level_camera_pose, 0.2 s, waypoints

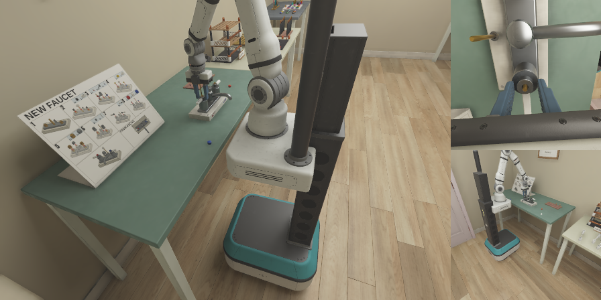R -149 490 986, -1 100 0, 93 1 -37, 35. Base. Camera 1457, -5 64 76, 100 8 0
R463623496499600500593501463035 B500500500

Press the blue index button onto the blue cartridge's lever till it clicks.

R463621496
